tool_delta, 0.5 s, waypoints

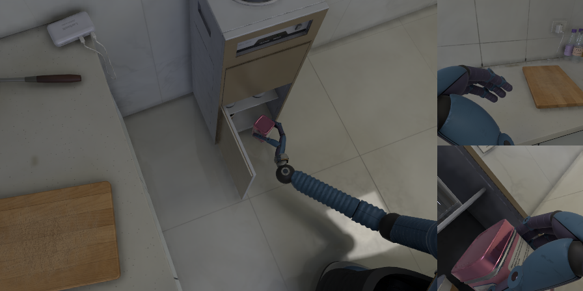R 274 1701 682, -75 9 66, 66 0 75, 76, tips 14 -3 146, 23 88 142, 6 88 142, -10 89 137. L 89 791 -60, -37 70 61, 90 11 42, 116, tips 15 27 139, 23 -111 142, 6 -111 142, -11 -112 137. Camera 1854, 4 94 33, 100 -4 0

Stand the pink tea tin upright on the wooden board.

R506488455505501499485t501520503i499481498m500489498r500494500 L500500500
